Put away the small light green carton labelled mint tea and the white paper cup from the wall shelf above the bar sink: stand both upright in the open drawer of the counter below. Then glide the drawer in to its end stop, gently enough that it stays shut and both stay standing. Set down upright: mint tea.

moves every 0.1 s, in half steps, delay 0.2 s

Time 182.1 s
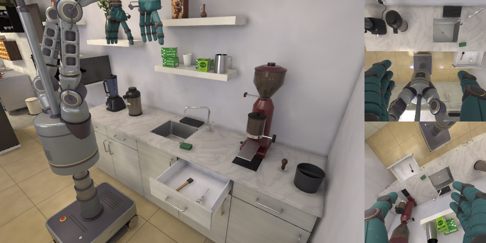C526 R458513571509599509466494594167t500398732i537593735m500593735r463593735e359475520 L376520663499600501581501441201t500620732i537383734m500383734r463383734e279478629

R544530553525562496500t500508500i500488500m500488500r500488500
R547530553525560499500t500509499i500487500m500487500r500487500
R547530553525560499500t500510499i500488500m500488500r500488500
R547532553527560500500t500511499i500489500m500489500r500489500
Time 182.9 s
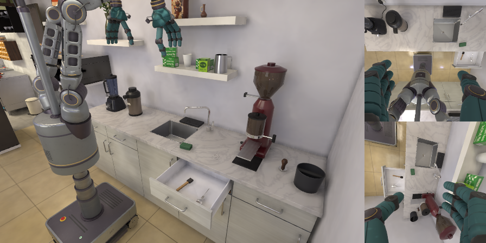C526 R479527593524594526552465578121t500420732i537568734m500568734r463568734e363476521 L376520662499600501581501441201t500620732i537383734m500383734r463383734e279478629

R547530553533558505500t500505500i500496500m500496500r500496500
R547532553534558507500i500499500m500499500r500499500
R547532553536556508500t500505500
R545530551536556508500t500505500i500498500m500498500r500498500
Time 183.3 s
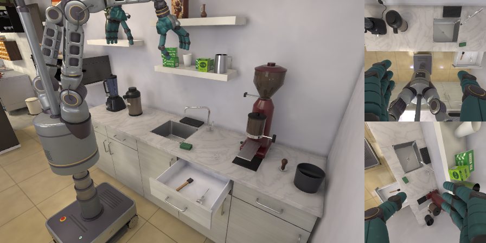C526 R490534604531589533580457541111t500426732i537565734m500566734r463566734e367477521 L376520662500600501581501441201t500620732i537383734m500383734r463383734e279478629

R545528551537556509500t500511500i500495500m500495500r500495500
R544530553539554511500t500502500i500499500m500499500r500499500
R545530554540552512500i500502500m500502500r500502500
R547530553540552512500
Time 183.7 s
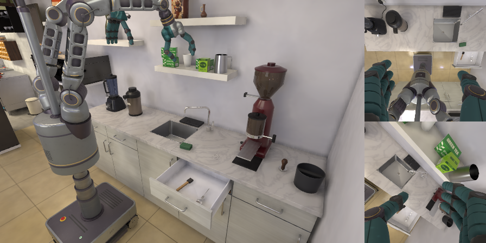C526 R500542615538583540592461495101t500434732i537563734m500563734r463563734e372479523 L375520662500600501581501441201t500620732i537383734m500383734r463383734e279478629

R547530553542552513500
R547528553543550515500e537518504
R545528551542548516500
R542524543538542515500
